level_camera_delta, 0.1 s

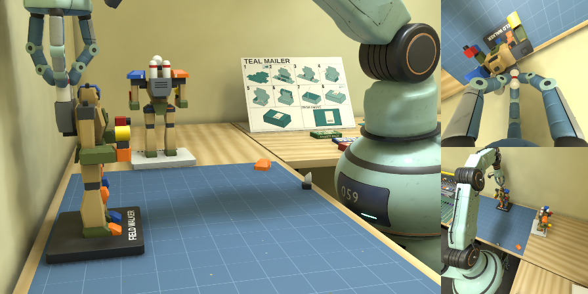R -235 49 651, -4 100 1, -73 -2 -69, 13, tips 0 -14 145, 12 7 146, -14 8 146. Base. Camera 1099, 0 23 97, 100 0 0

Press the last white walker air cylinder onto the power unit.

R499508499500500500504t500523486i470483476m531483476 B500500500
